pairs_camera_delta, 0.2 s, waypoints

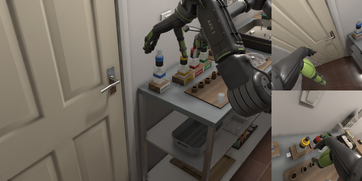R 315 -192 1442, -2 81 59, 5 -59 80, 26, tips 15 27 124, 24 68 125, 5 68 125, -10 42 56, -22 41 51. L 101 -126 902, 5 84 54, 86 24 -45, 96, tips 15 12 123, 21 -106 124, 4 -106 125, -13 -107 122, -28 -104 102. Base. Camera 831, -4 -84 -54

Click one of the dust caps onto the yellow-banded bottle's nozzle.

R: position x=-22 y=-28 z=+7 rotation rx=+0.7 ry=-0.5 rz=+0.7 grip=-15 thumb thumb_x=+3 thumb_y=+28 thumb_z=-10 index index_x=-2 index_y=-15 index_z=-4 middle middle_x=+0 middle_y=-12 middle_z=-4 ring ring_x=+0 ring_y=+2 ring_z=-1 little little_x=+1 little_y=+0 little_z=+0 | L: position x=+0 y=+0 z=+0 rotation rx=+0.0 ry=+0.0 rz=-0.1 | base forward=+0 left=+0 turn_left=+0.0
